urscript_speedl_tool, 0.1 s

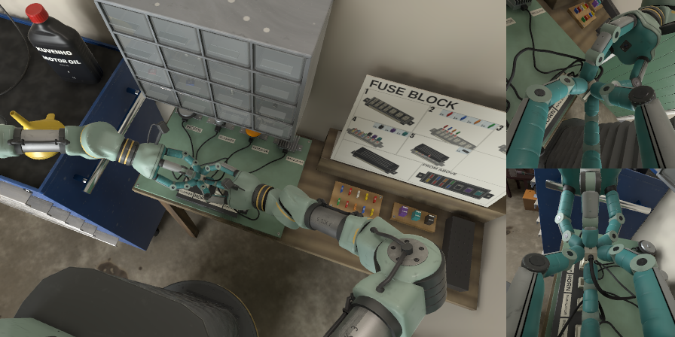R -122 777 301, -86 33 40, 48 24 84, 16, tips 0 -17 147, 15 9 147, -12 7 146. L -148 769 308, 88 42 -19, 34 -87 -35, 8, tips 0 8 143, 13 -6 145, -12 -5 145. Base. Camera 1721, -1 92 39, 100 1 0

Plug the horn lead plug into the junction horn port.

speedl(in_tool([0.000, 0.000, 0.000, 0.00, 0.00, 0.00]), a=5) # right
rq_move(255) # right
set_thumb([0.000, 0.000, 0.000]) # right
set_index([-0.010, -0.009, -0.002]) # right
set_middle([0.014, -0.005, -0.003]) # right
speedl(in_tool([0.000, 0.000, 0.000, 0.00, 0.00, 0.00]), a=5) # left
rq_move(254) # left
set_thumb([0.000, -0.034, -0.017]) # left
set_index([0.021, 0.023, 0.011]) # left
set_middle([-0.024, 0.018, 0.010]) # left
set_base([0.000, 0.000, 0.00])
